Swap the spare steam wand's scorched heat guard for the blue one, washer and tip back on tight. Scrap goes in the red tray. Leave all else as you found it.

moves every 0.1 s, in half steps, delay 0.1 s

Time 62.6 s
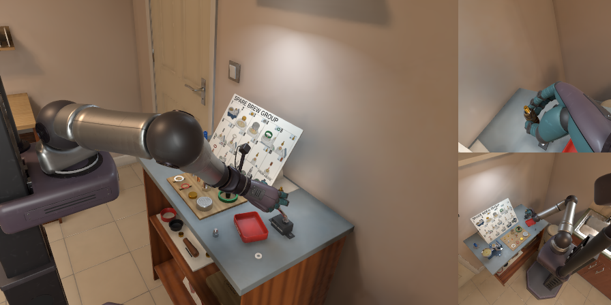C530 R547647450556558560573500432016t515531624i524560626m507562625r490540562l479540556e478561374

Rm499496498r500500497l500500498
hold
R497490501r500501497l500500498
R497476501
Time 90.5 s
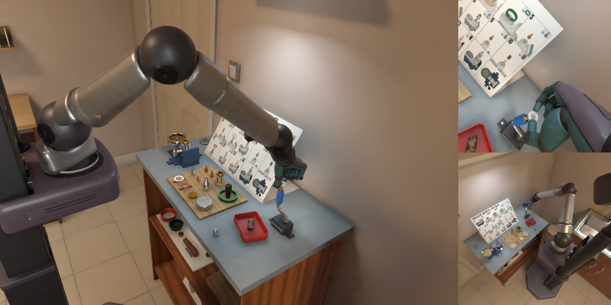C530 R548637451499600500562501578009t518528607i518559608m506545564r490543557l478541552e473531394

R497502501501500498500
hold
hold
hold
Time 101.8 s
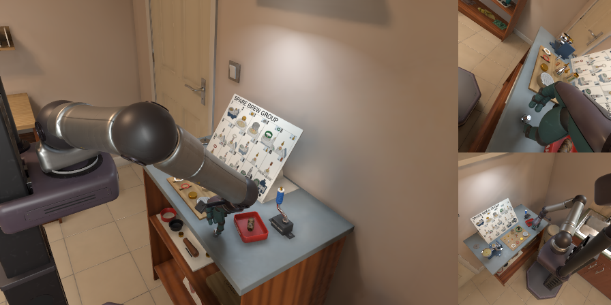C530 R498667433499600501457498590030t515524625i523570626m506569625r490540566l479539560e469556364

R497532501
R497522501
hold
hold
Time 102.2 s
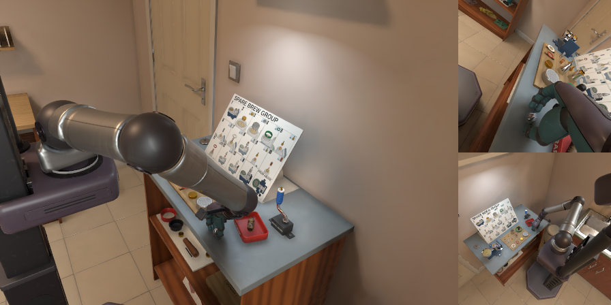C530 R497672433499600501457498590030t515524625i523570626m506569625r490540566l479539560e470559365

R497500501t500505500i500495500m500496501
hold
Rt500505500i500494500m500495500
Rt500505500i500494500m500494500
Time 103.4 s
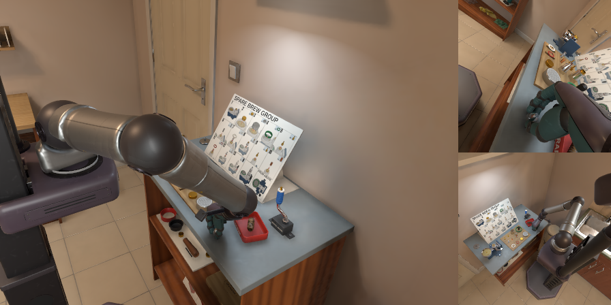C530 R497672433499600501457498590013t515532624i524559625m506561626r490540564l478539558e470559365

Rr500500497l501501497
Ri499498499
hold
Rr499501498l500501499
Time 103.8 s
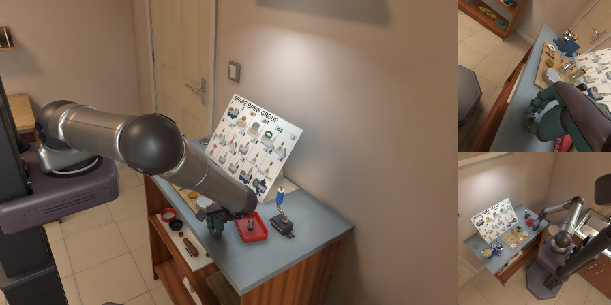C530 R497672433499600501457498590013t515532624i523559626m506561626r490540561l479540555e470559365

hold
R497486501
R497462501
R514438507500492500500
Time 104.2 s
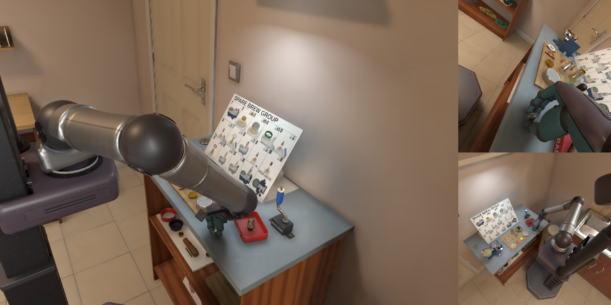C530 R497671433499600501457498590013t515532624i523559625m506561626r490541559l479541554e469557365

R542420516497478501500
R573412527496462499500
R598406536496452499500
R609404538496450499500
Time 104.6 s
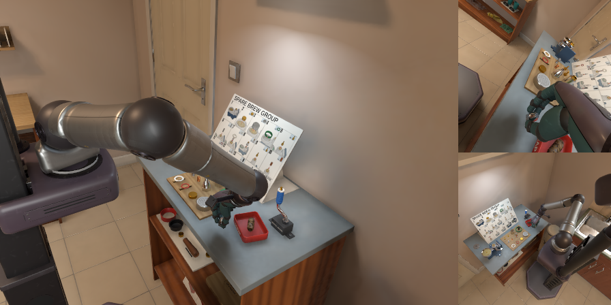C530 R505658436499600500445500583013t515532624i523559625m506561626r490541559l479541554e473552372

R615402537496450499500
R616404535495450497500t500507498i500497499m500496498r500501499l500500499
R616406535495450497500m500495498
R609418534498452499500r500501498l500500498
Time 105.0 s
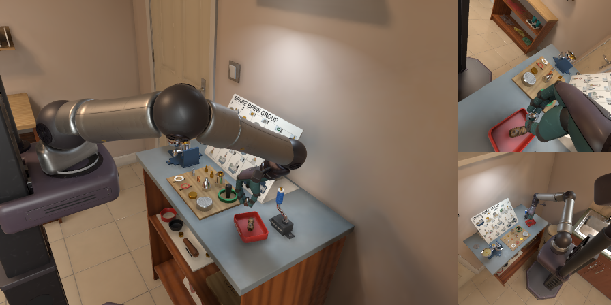C530 R525642442500600498423502563012t515532624i524559625m507561625r490541559l478541554e483553389

R598436533502454501500t500507498
R586456530503456502500
R571474527503460502500
R546498518502472501500
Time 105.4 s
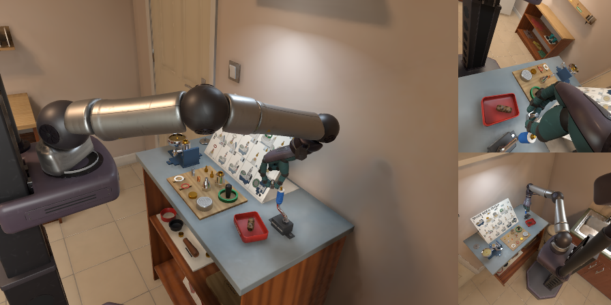C530 R542632448500600499408501540012t515533624i524558625m507561625r490542557l478541552e491562410

R522516510500484500500
R506518502i499498500m499496499
Rt500505499i500499500
Rr500500501l501500501
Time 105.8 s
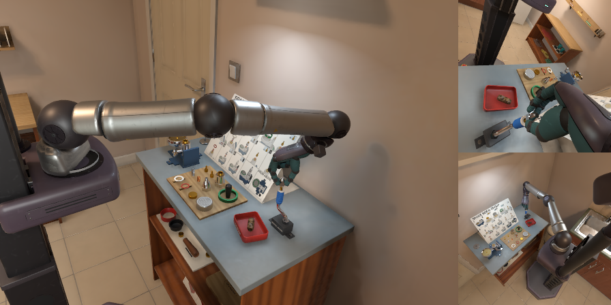C530 R547633450500600500405500531012t516533624i524559625m506561626r490542557l478541552e492568418

hold
Rr500500502
hold
R499502502
R501508503
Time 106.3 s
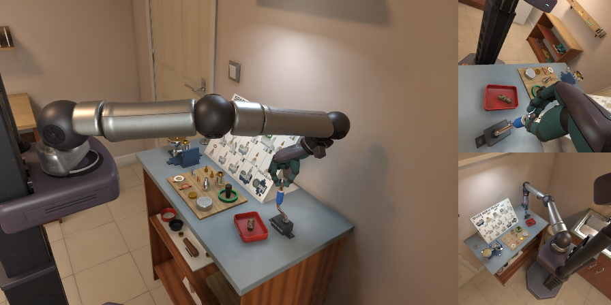C530 R547634450500600499405500531012t516532624i524558625m506561626r490542559l479541553e492568418

R501514503t499506498
R499516502
R497514501
hold
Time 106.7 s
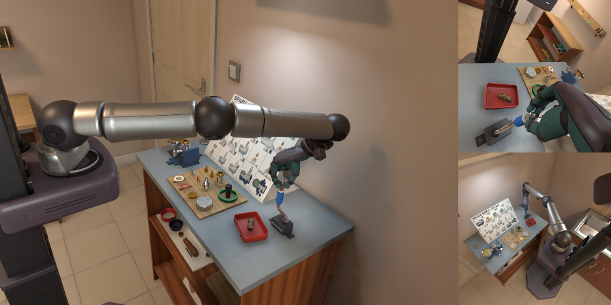C530 R548636451500600499405500531012t516533624i524558625m506561626r490542559l479541553e493570419

Rt499504499i499498499r500500499
hold
Rt499505499i499497499m500495498
Rt499506498
R498500499501506498500r500500499
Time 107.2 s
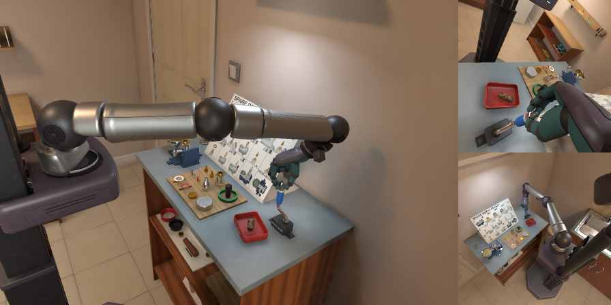C530 R547637451500600500405500531012t516533624i524559625m506561626r490542559l479541553e493571419

R497500501501528498500l500500499
R497500501499556497500
R497500501498594496500
R497498501498622496500e465434364
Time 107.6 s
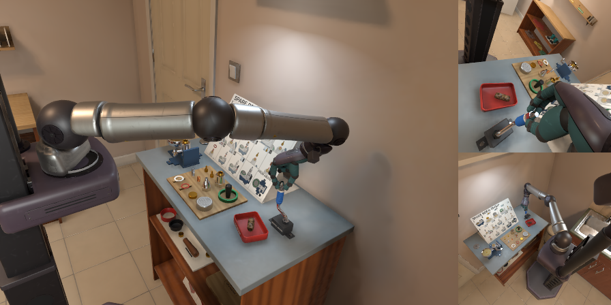C530 R547637451501600499417502555012t516533624i524559625m506561626r490542558l478541552e492566410

R496498502498638496500
R498498503498644496500
R498498503497646498500
R499498502498648499500
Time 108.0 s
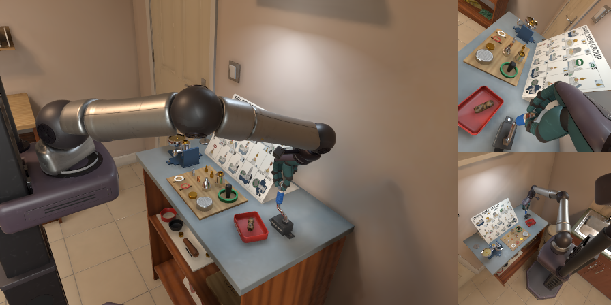C530 R547637451500600494482506598012t516532624i524558625m506560625r490542558l478541552e483551390

R499500502500646500500
R500500500501644498500
R498500499501636498500
R498500499499628497500
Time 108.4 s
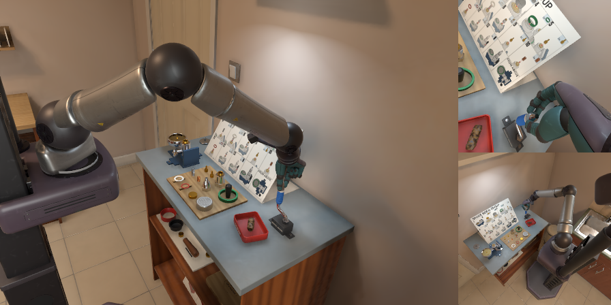C530 R547637451495600495561507579012t515532624i524557625m506560625r490542558l478541552e474531395

R499500497499616497500
R499500497499606497500e466436700
R501498496499598497500
R498498496499596497500e458490709
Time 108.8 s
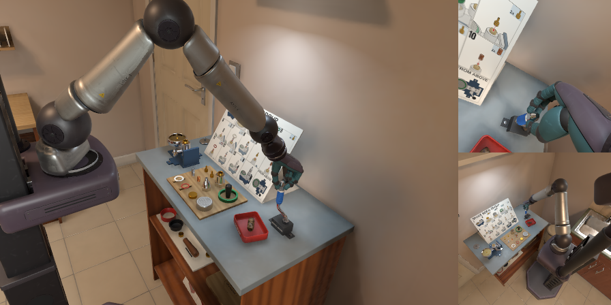C530 R547637451494600499596506526012t515533624i524558625m506560625r490542558l478541552e468518426

R499498497498598499500
R499498497498600499500e453540699
R499498497497612501500
R499498494497626501500
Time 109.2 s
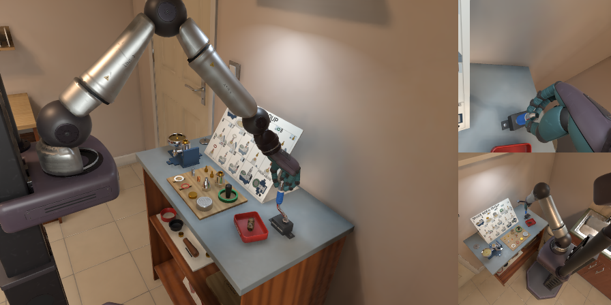C530 R547637451494600504595507468012t516533624i524558625m506560625r490542558l478541552e460522458

R499498497496638499500
R497498498496642499500
R497498498497644501500t497507498r500501499
R497498498499644502500
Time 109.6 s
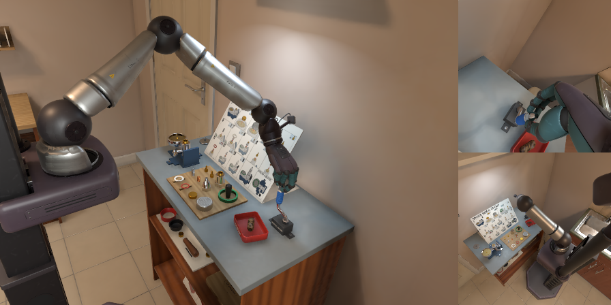C530 R548637451498600506542506409012t515532624i524558625m506560625r490542558l478541552e457540479

R496500499499644502500
R496500499499644502500
R494500501501644503500
R494500501502642501500t501508499
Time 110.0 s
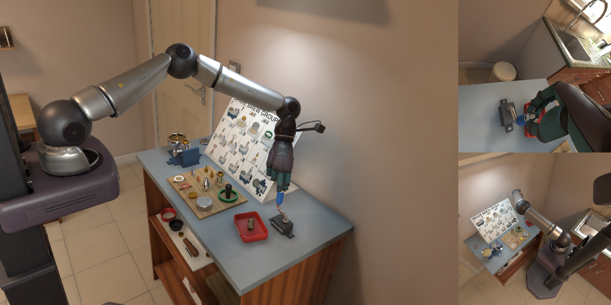C530 R548637451504600505460506409012t514532624i524558625m506561626r490543557l478541552e470556475

R494500501502626501500
R496500499501602503500t501506499m500495498
R496500499501566503500t500502499i500499500m500498499
Rt499499499i500501500m500501500
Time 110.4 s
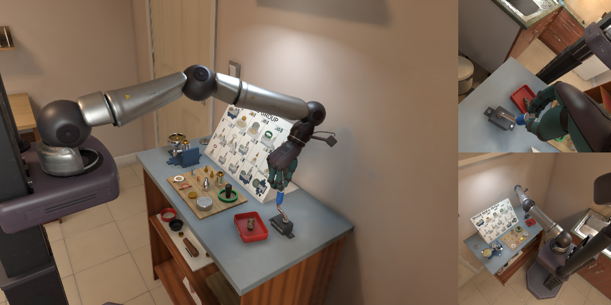C530 R547637451505600502413505451012t515532625i524558625m506561626r490543557l478541552e482564461

Rt499497499i500503500m500503500
Rt499495500i500505500m500505500
Rt500493500i500509500m500507500r500499502l500499502
Rt501496500i500509500m500505500r500500504l500499504
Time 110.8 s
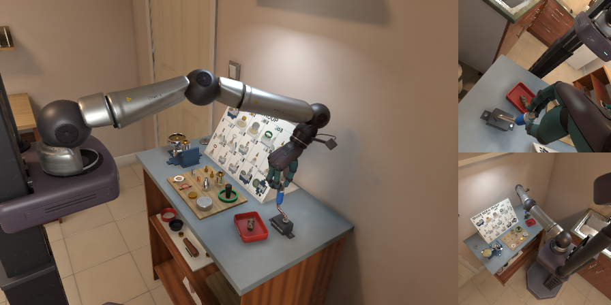C530 R547637451505600502411505455022t514527624i524563625m506566626r490542557l478541552e483565460

Ri500505500m500502500r500498506l500499503
Ri500501500r500500504
Rl500500502
Rr500500502
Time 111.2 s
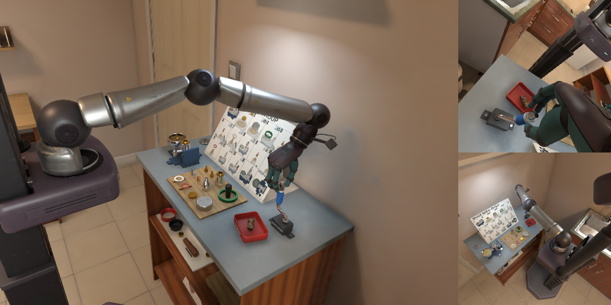C530 R547637451505600502411505455028t515525624i524568625m506568626r490542563l478540556e483565460

hold
Rl501500502
Rr500499501
Rr500499501
R498498499500492500500r500499501l500500501
R498498499500470500500r500500501l500499501
R498498499500438500500
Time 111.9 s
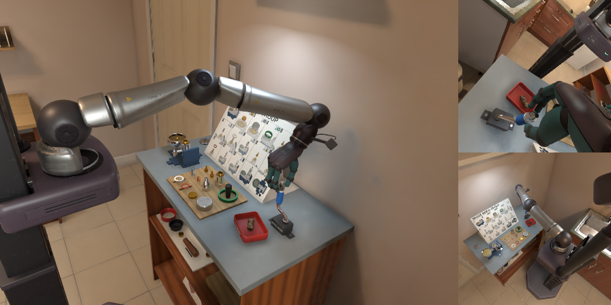C530 R547637451505600502412505453028t515525624i524568625m506568626r490540565l479540559e482564461

R497498498500402500500
R498498499500376500500
R498496499500360500500
R498496499498354499500
